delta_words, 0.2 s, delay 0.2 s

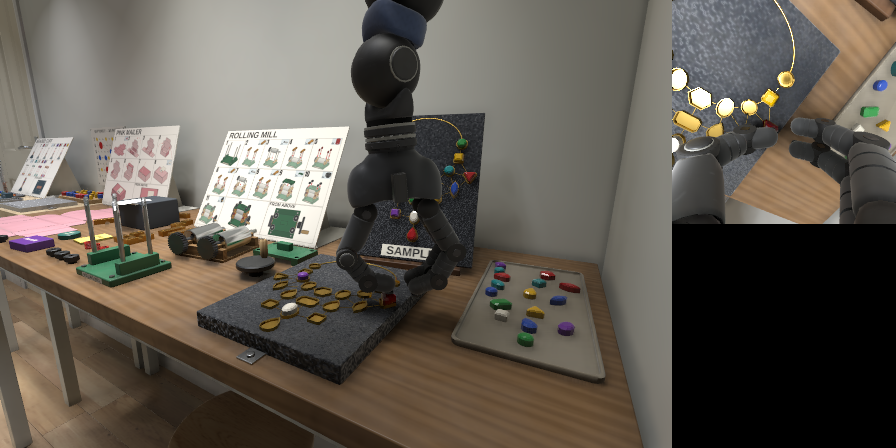R 82 185 422, 10 100 0, 100 -10 0, 13, tips 0 -19 159, 15 17 160, -15 17 160. Base. Camera 228, 0 23 97, 100 1 0

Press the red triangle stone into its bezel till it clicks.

R right 1 down 14 tipaway 0 close 1t500501500i500500500m500500500 B500500500
